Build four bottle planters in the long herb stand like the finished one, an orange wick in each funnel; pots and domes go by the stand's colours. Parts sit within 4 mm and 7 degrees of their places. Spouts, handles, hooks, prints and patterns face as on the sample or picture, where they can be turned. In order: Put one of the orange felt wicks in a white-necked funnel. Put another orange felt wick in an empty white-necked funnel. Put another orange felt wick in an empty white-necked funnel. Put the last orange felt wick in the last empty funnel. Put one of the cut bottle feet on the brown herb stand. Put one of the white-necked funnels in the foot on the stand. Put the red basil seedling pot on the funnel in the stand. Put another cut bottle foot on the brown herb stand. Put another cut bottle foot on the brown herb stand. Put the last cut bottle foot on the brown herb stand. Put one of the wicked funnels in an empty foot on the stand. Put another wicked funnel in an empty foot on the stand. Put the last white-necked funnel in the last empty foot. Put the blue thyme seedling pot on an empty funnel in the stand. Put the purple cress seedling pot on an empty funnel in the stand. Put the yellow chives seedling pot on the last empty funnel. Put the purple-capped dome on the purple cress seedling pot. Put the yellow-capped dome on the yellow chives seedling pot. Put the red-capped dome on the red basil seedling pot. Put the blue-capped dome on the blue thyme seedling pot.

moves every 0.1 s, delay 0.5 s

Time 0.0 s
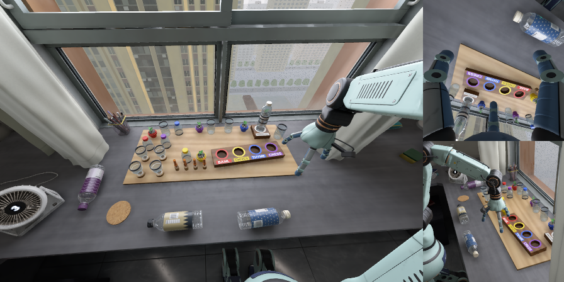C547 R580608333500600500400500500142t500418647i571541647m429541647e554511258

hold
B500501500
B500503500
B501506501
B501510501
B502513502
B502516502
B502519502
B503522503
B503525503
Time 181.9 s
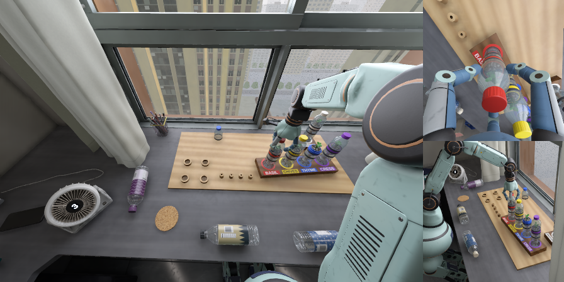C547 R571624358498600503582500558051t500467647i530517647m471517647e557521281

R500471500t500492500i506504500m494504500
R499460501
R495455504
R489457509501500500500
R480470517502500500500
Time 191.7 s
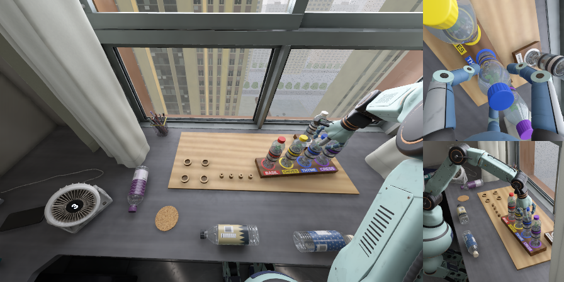C547 R621625363495597522582492557055t500465646i531517646m469518646e577529285

R499462473t500494499i504502499
R499465469
R498473469t500498499
R498479472t500501500
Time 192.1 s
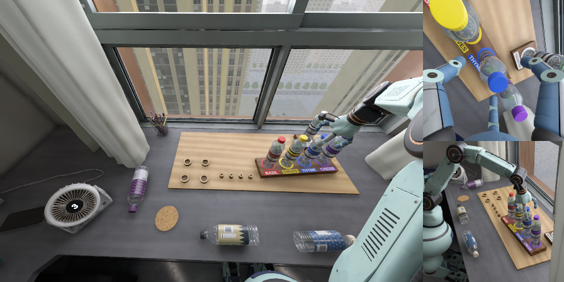C547 R621615361495597522582491557119t500432647i558533648m442533648e576526281

R499489479
R499498486
R500501493
hold
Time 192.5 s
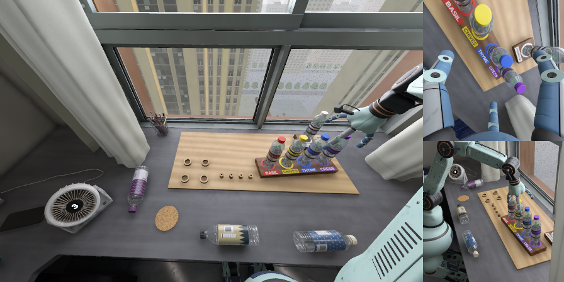C547 R621600351495597522582491557142t500417647i571541647m430540646e570518271

hold
hold
hold
hold
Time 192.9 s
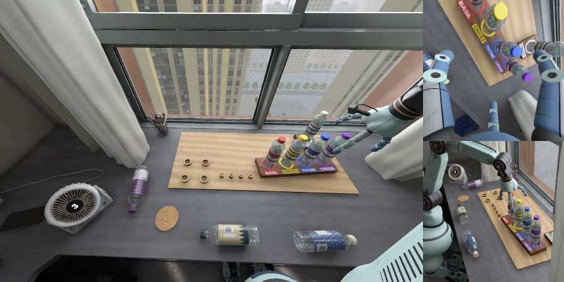C547 R620594341495597522582491557142t500418647i571541646m430541646e566514264

hold
hold
hold
hold
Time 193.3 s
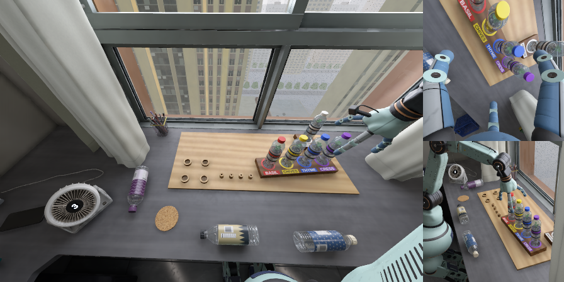C547 R620594340495597522582492557142t500418647i571541646m430541646e566514264

hold
hold
hold
hold
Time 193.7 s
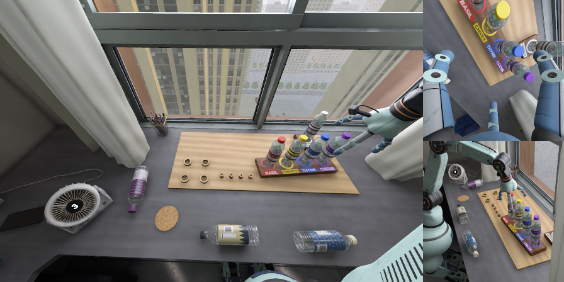C547 R620594341495597522582492557142t500418647i571541646m430541646e566514264

done
